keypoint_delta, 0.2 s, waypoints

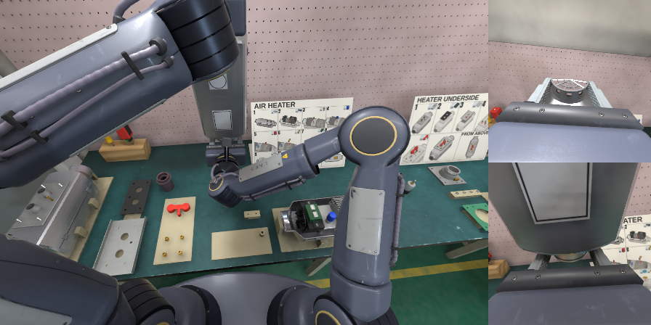R -59 413 479, -7 7 99, 100 0 7, 71. L -61 78 447, -7 7 99, 100 -1 7, 72. Base. Head 0 49. Camera 679, 0 75 66, 100 0 0

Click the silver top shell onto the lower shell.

R500500500511500500491500499 L500500500491500500509499501 B500500500 E500500
